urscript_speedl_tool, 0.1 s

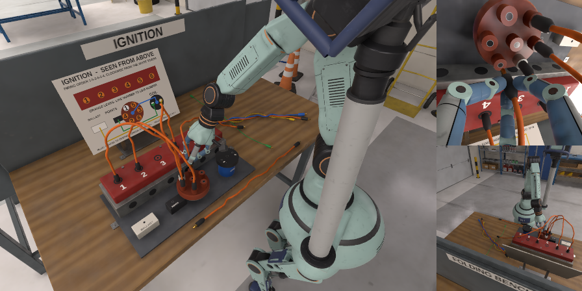R -91 624 582, -38 91 -16, -84 -42 -35, 11, tips 0 -13 145, 11 8 147, -14 4 148. Base. Camera 1621, 0 69 72, 100 -1 0

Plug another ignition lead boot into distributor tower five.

speedl(in_tool([0.000, 0.000, 0.000, 0.00, 0.00, 0.00]), a=5)
rq_move(255)
set_thumb([0.000, 0.000, 0.000])
set_index([0.000, 0.000, 0.000])
set_middle([0.000, 0.000, 0.000])
set_base([0.000, 0.000, 0.00])
